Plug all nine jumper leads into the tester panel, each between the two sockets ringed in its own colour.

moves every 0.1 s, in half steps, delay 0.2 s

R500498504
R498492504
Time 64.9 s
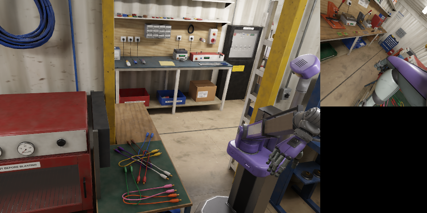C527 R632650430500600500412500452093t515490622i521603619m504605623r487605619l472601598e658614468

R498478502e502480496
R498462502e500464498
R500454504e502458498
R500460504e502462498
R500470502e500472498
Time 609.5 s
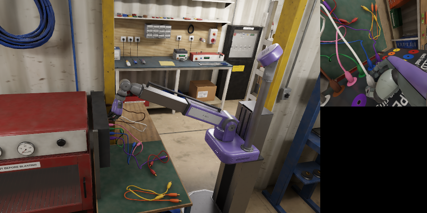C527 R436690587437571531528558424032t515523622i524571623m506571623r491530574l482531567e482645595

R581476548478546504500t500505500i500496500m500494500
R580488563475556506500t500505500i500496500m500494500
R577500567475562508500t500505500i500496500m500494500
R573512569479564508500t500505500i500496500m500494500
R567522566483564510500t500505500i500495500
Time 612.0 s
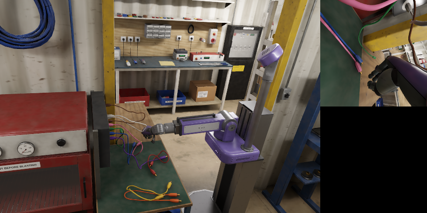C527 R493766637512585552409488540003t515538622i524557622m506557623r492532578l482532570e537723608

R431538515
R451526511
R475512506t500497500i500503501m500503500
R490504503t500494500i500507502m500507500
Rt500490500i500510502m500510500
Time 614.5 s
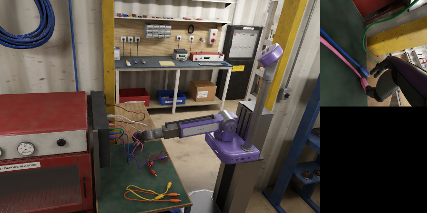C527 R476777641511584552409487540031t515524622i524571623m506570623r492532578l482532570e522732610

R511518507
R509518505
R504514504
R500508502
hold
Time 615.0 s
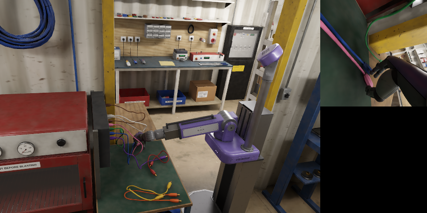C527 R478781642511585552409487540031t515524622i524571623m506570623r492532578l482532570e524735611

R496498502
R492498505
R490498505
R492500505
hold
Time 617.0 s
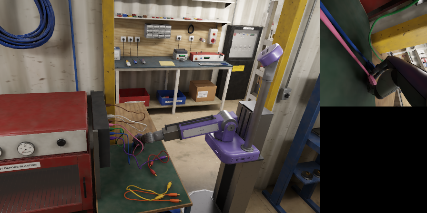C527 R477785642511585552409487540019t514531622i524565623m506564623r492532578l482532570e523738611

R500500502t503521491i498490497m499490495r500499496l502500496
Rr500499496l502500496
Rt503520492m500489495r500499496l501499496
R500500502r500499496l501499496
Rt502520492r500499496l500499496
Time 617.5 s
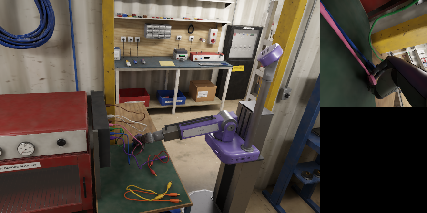C527 R477785643511585552409487540015t514533621i523564623m506563623r492530573l483531564e523738611

hold
Rt502523490i499488497m499488495r500499496l500500497
Rt502520492i499490497m499490496r500499496
Rr500500496l501501498
R502494502r500500496
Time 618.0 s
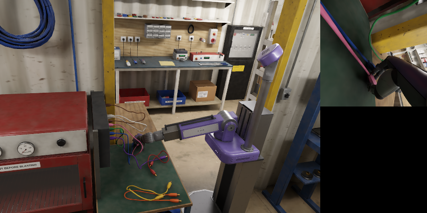C527 R477785643511585552409487540015t514533621i524564623m506563623r492528567l483530558e522738611

R502482502
R511464505
R525444508
R548436514
R574440521t502521492i499489498m500489496
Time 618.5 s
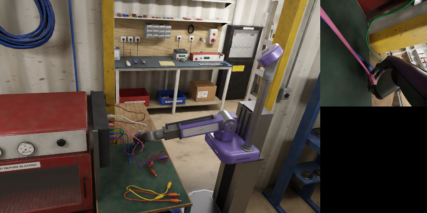C527 R479779643511585552409487540015t514533621i523564622m505563623r492528565l484531557e525732612

R583446524502504496500t502524490i498488497m500487495
R571446523503508492500t503526488i498486496m500486494
R554440521502512482500t503528487i498485496m500485493
R550428523499516468500i498486496
R550414519496510458500
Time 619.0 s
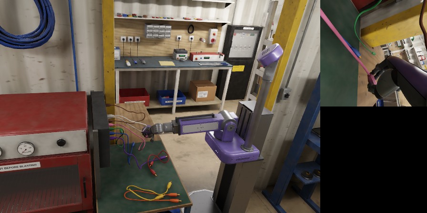C527 R496764648517584552411491544015t513533621i524563623m506563623r492528565l484531557e539719615

R547400508495498452500
R538390494496482456500
R524386480499466464500
R511386471499454472500
R501390464502448478500
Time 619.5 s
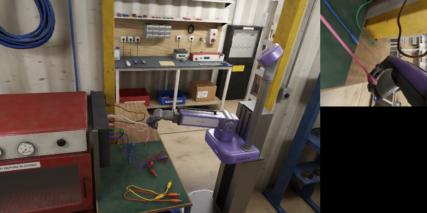C527 R508739649541574553410524537015t513533622i524563623m507563623r492528565l484531557e538696617

R488394459502444482500
R478398456503440486500
R470406459503438488500
R462414459505436489500
R454424462505436489500
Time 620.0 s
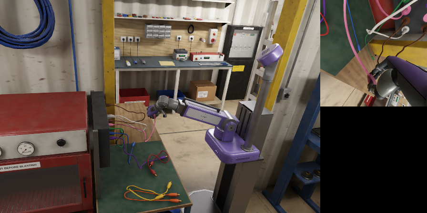C527 R504713639521568570408537491015t513533622i524563623m507563623r492528565l484531557e541674613

R446434465505436491500
R439442468505434491500
R435450470505434491500
R427458473505434489500
R421462473507434487500
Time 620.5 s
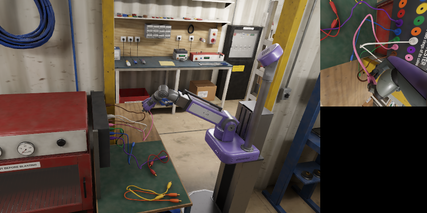C527 R489696630484564575430546445015t513533622i524563623m507563623r492528565l484531557e536660612

R415468476509436487500
R409472477511438487500
R403478477513440487500
R399482478517442484500
R397486478519444486500
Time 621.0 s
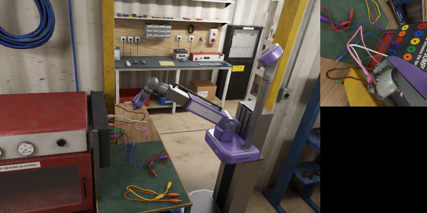C527 R465689623453562562474558423015t513533622i524563623m507563623r492528565l484531557e516650615

R395492476521446486500
R401502477521454490500
R412512480520462494500
R436520486514474497500
R463522493508486499500
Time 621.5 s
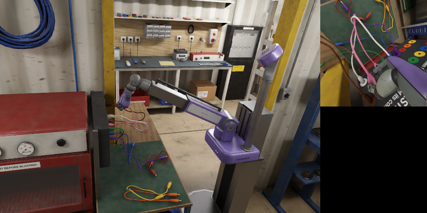C527 R439688616435559549514572432015t513533622i524563623m507563623r492528565l484531557e488647611

R484516498t504524490i498488497m498486494r500500498
Rt503519493i499491498m498489496
R502500500500500500500m499489495
hold
R502498502
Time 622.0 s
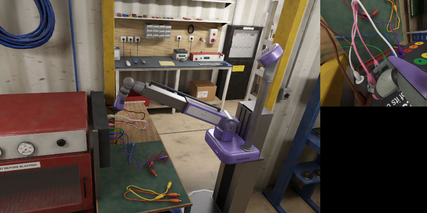C527 R434692615433557547518574436015t514533622i524564623m506563623r492528564l484531557e483650610

hold
hold
R504496502
R504494502
hold
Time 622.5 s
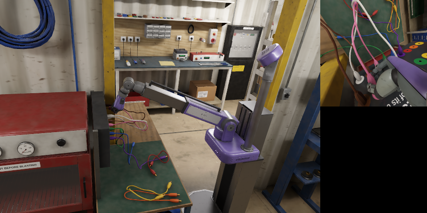C527 R434692615433557547518574436015t514532622i524564623m506563622r492528564l484531557e483650610

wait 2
Rt501520492m499490496
R500496502500496498500
R494496499501492492500
R488496497503490492500
R486498497
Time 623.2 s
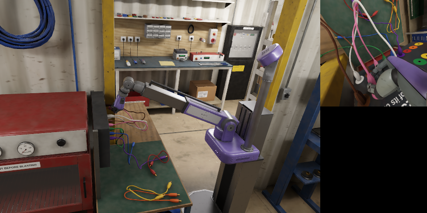C527 R433692615433559545522574436015t514533622i524564623m506563623r492528564l484531557e482649610

R490498499
R490496499
R492496497t500521492i498490497
R492498499t501523490i498488496m500487494
R494498501t502526489i498486496m500486494
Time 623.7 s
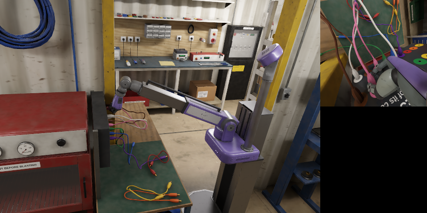C527 R430692614433560544525574438015t514533622i524564623m506563623r492528564l484531557e477648609

Rt502527488m499485494
Ri497486496
Rm498485493
hold
Rt503531484i497482494m499482491l500500501
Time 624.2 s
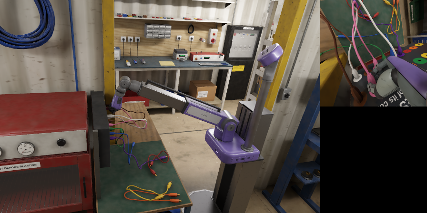C527 R430691613433560544525574438015t514534622i524564623m506563623r492528564l484531557e477648609

R492498501t505541475i496476491m499477487
R488500501t506542474m500476487
R486500501t506543473i496475491m500475487
R486500501
R488498501i497474490
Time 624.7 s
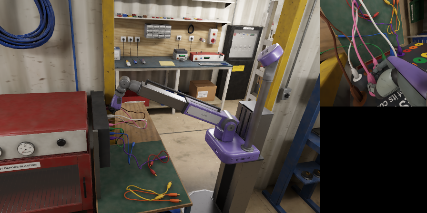C527 R428692613433560544525574438014t514534622i523564623m505563622r493528564l483531557e476649609

R486498501
R482498502
R480500502
R478502502t508543471i494475491
R476502500
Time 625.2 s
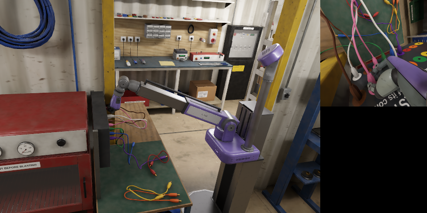C527 R427691613433560544525574438013t514535622i526563623m505563623r493528564l483531557e474648608

hold
Ri488478492
hold
hold
Ri494472490
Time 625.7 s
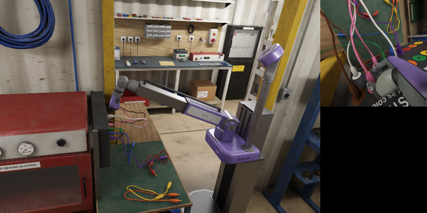C527 R426691612433560544525574438013t518536621i526566623m504563623r493528564l483531557e473648608

R486502505
hold
hold
hold
R495502507
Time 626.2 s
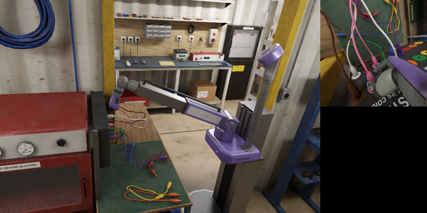C527 R426691612433560544526574438013t519536621i524566623m504563622r493528564l483531557e473648608

R501502506
R505502506500502500500
R509502505t503533481i497479494m501481491
Rt501513495i499493499m501494498r500500499l501500500
R504500504t501500500i500501500m500501500r500500501l501500500
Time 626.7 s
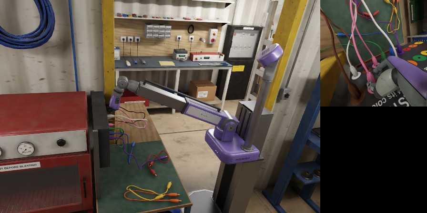C527 R426691612433560544525574438013t517535621i523566623m504562622r493528564l483531557e474648608

Rr499500500l500500501
Rt501501499i500501500m500501500r500500499l500500501
Rt501501499i500501500m500501500r500500499
Rt501499499i500504500m500503500
Rt500493499i500507499m501508500r500500503l500500503
Rt499490500i500506499m501510500l500499506
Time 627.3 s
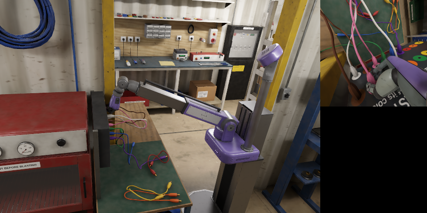C527 R426692613433560544525574438019t518532622i523568624m504565623r493528565l483531557e474648608

Rt498492500i500502499m502506500r499502508l500501509
Rt498497501i500499500m502501500r499501506l500500506
Ri500497500m501498500
R502498500m501498500r499501503l500501502
Rr500501503l500501502
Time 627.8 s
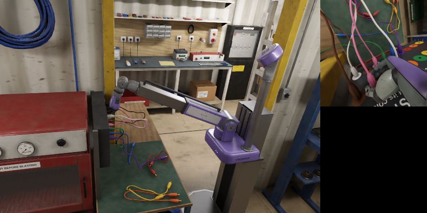C527 R426692613433560544525574438034t516524622i523573623m506573623r492530573l482531565e474648608

Rt499500500m500499500r500501503l500501502
Rr500501503l500501502
Rl500501504
hold
R508494499
R518488494498500500500
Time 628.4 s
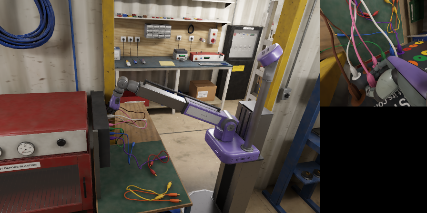C527 R426692613433560544525574438032t515524622i523571623m506571623r491531578l482532569e474648608

R537480486494502499500t500503500i500498500m500497500
R562472478488504497500t500505500i500496500m500495500
R587472470480508496500
R609484465469514493500t500504500i500496500m500495500
R617504461461520494500t500504500i500496500m500495500
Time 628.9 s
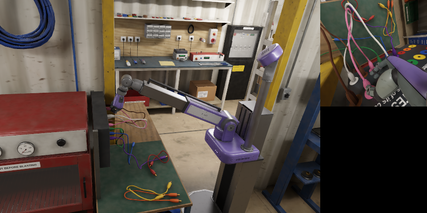C527 R438687608435564541524569431024t515528622i523568623m506567623r491531578l482532570e484644607

R614528457459526492500t500504500i500496500
R602552452461532492500t500504500i500496500m500495500
R592570451465538489500t500504500i500496499m500495500
R580584452467542489500t500504500i500496499m500495500
R570592457469544487500t500504500i500497499
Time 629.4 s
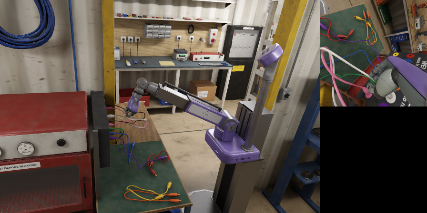C527 R465696596449580532508542409012t515533622i523562623m506560623r491531578l482532570e508653608

R561594462470544483500t500504500i501499500
R557598466472544479500
R553598471471546475500
R550594473469546473500
R548594475467546471500
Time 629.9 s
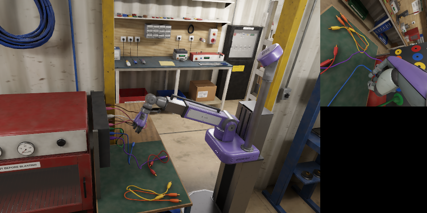C527 R481722586474593526475519405005t515538622i524560622m506557623r491531578l482532570e522675605

R544594478465542469500
R544598482463540469500
R543598484461538470500
R543600486457536470500
R541604484453532472500i499503501
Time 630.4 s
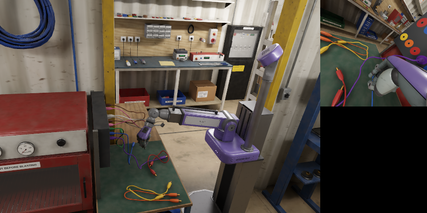C527 R494747579506600499444503418004t515539622i524560622m506557623r491531578l482532570e528699609

R537602486456528476500t501509497i499499500m500496498r500500498l501500500
R533592485464520479500t499500500i500502500m501500500r500500499l500500501
R525572488475512486500t499493500i500501500m500506500
R519550488485506493500t499486501i500506500m500511501
R511528493t500486501i500508501m500513501
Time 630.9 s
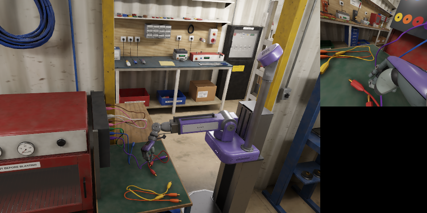C527 R503771574522591463427490433004t515540621i524561622m507557622r491531578l482532570e535725615

Rt500489500i500508500m500510500
hold
hold
Ri500501500m500501500
hold
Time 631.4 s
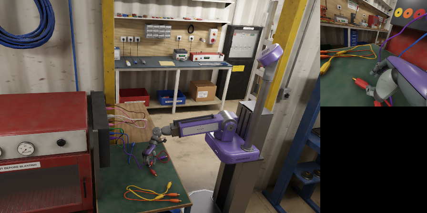C527 R504774572522589461426489434031t515525622i524570623m506571623r491531578l482532570e536729615

hold
hold
R500500500
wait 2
R500498502
hold
R502500502
R506508495498500500500
R511516487
R512524483
R513530485
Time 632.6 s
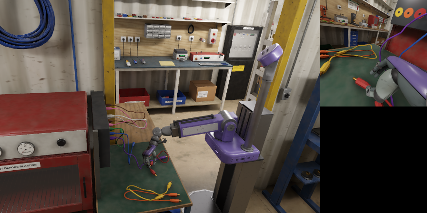C527 R505776571522589461426489434031t515524622i524571623m506571623r491531578l482532570e537731614

R511532489
R508530495
R504524500
R500516500
hold
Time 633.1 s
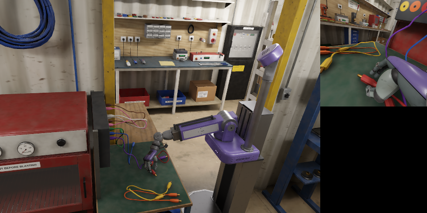C527 R507784568522589460426489434031t515524622i524571623m506571623r491531578l482532570e538737612

R500502502
hold
Rt500502500i500498500m500497500
Rt499503501i500496500m500495500
hold
Rt499503500i500496500m500495500
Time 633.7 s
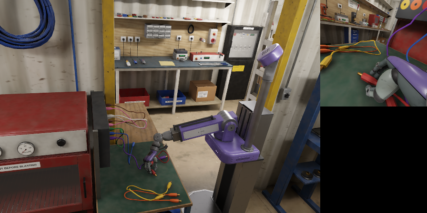C527 R507785569522589461426489434029t516525621i524570623m506569623r491531578l482532570e538737612

Rt499504500i500496500m500495500
Rt499505500i500496500
Ri500496500m500495500
Rt499500500i500501500m500495500
Rt499502500i500499500m500499500
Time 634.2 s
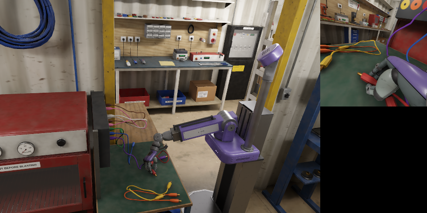C527 R507785569522589461426489434019t516529622i524565623m506562623r491531578l482532570e538737612

Rt500513496i499492499m499494498r500499498l501500499
Rt501524491i498486497m499489495r500499496l501499496
Rt503532485i497483495m499484492l502499496
Rt503531486r500499496l502499496
Rr500499496l502500496
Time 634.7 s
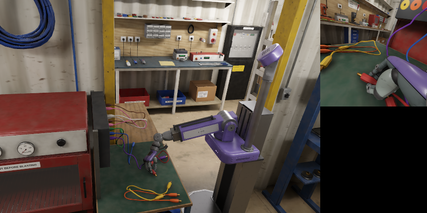C527 R507785568522589460426489434016t515531622i524563623m506561623r492531576l482532568e538738612

Rt503529487i498483495r500499496l501499496
Rr500499496l501499496
Rr500499496l501499496
hold
Rr500499496
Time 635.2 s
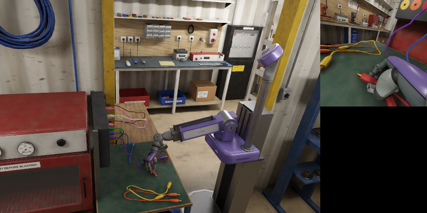C527 R507785568522589460426489434015t515532622i524563623m507560623r492529571l484530562e538738612

hold
Rr500500496l500501499
R502496502500500498500
R500478504500500496500
R501452506501498492500t503526489i497485496m499487494r500500497l500501499
R501414514501500488500t502521491i498488497m499489495r500500497
R502382526500502484500t503523491r500500497
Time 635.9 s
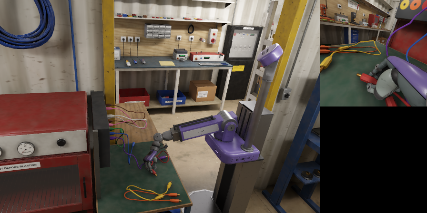C527 R507782569523589460426490434015t515532622i524563623m507560623r492529566l483531558e537734613

R505364536500504484500t503526489i498486496m498487494
R508362541500504484500t504529487i497485496m499486493
R508362545499506486500t504530486i497484495m499485493
R507366548497508488500
R507364550495510488500
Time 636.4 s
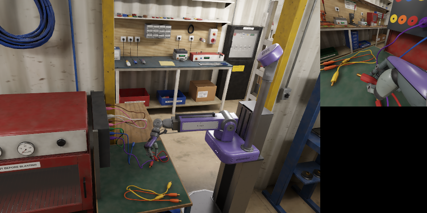C527 R509751576534586461423500436015t515532622i524563623m506560623r492529564l483531556e536707619

R507364552493510491500
R507362552493510491500
R507364552493510493500
R505364552491510493500
R505366550491508493500
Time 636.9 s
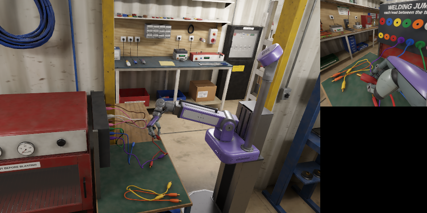C527 R510717588536581454418504443015t515532622i524563623m506560623r492529564l483531556e538681630

R503364550491508493500
R501362550491508495500
R501362548489508495500
R500362546489508495500
R500360546489508495500
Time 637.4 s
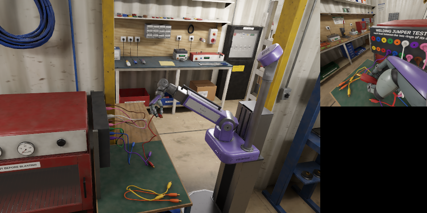C527 R511683601536576446414505450015t515532622i524563623m506561623r492529564l483531556e538655642

R498362546490508497500
R496362545488508497500
R496362543488506497500
R496360543488506497500
R496366541488506497500
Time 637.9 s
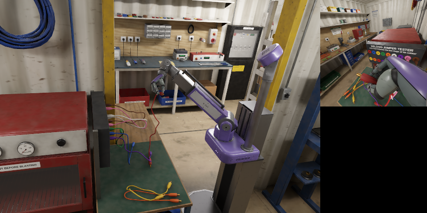C527 R510648611533570437410503456015t514532622i524563623m506561623r492529564l483531556e537627653

R497396530490504497500
R498428520494502499500
R499464510
R500488504498500500500
hold
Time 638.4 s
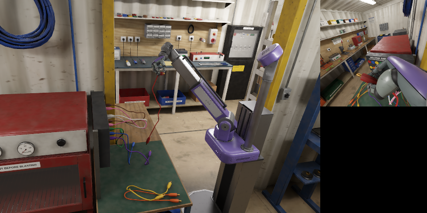C527 R509622619532565431408502460015t514532621i524563623m506561623r492529564l483531556e535609661

R500500500t506529487m499484492
hold
hold
hold
R502500500
